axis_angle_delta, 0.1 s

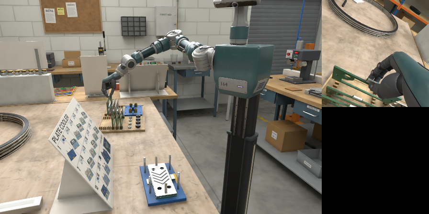R 319 -636 187, 16 7 -98, 74 -67 7, 0, tips 15 39 124, 23 53 125, 7 53 125, -10 42 56, -22 41 51. Base. Camera 1009 478 545, -67 -67 -32, -71 71 0

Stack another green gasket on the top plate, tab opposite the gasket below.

position: 0.3 0.3 1.0; rotation: 0.10 0.99 0.02 0.5; thumb: 0.2 1.6 -0.6; index: -0.1 -0.9 -0.4; middle: -0.1 -0.8 -0.4; ring: 0.0 0.0 0.0; little: 0.1 -0.1 0.0
base: 0.0 0.0 0.0
